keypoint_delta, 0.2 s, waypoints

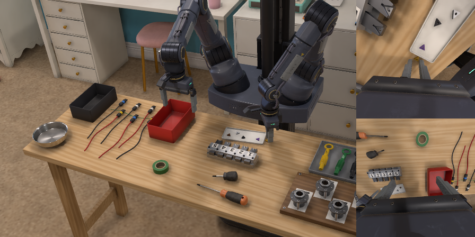R -106 1021 1485, 0 100 0, -88 0 47, 110. L 228 1227 1508, 0 100 0, -7 0 100, 19. Camera 1248, -6 59 81, 99 11 0

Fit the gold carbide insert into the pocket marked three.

R500500500 L499505500500501500499501500
